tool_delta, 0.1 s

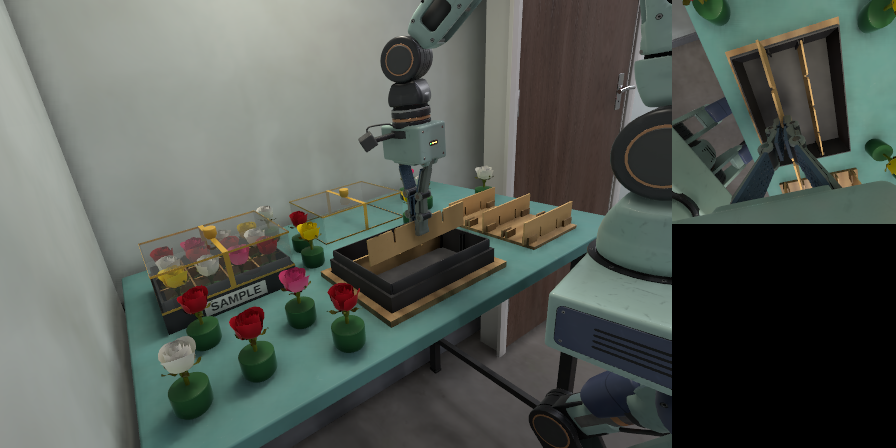R 122 258 634, 2 100 1, -53 0 85, 2. Base. Camera 371, -4 35 93, 99 12 0

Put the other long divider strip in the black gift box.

R501500508500499500498
